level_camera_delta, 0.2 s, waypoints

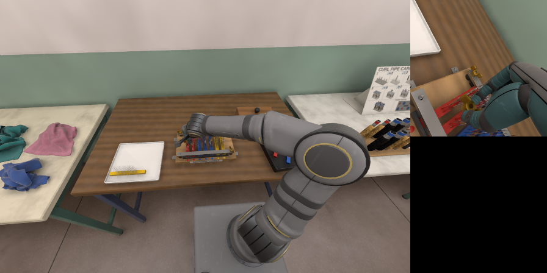R -76 509 406, 1 100 0, -44 0 90, 4, tips 13 27 104, 13 51 105, 5 37 56. Base. Head -4 50. Camera 636, 0 76 64, 100 0 0

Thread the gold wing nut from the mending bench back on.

R457510482500502500496t500504499i500495498m500500500 B500500500 E500500
